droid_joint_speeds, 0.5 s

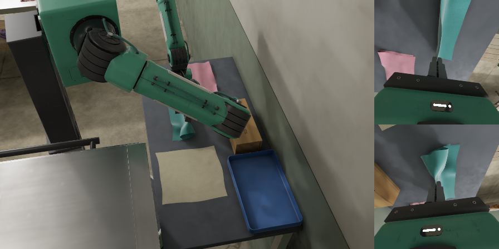R joints 61 29 -116 107 -135 50 16, 397 -60 940, 4 24 -97, -98 18 0, 2. L joints 70 24 -124 104 56 -57 -5, 414 90 939, 0 1 -100, -98 19 0, 2. Torso joints 941. Base. Camera 25 -1081 2126, 23 62 -75, 94 -35 0

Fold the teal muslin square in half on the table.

[-0.03, -0.06, -0.01, -0.30, 0.15, -0.18, -0.22, 1.00, -0.08, -0.10, 0.03, -0.34, 0.12, 0.12, -0.23, 1.00, 0.000, 0.000, 0.000, 0.000]
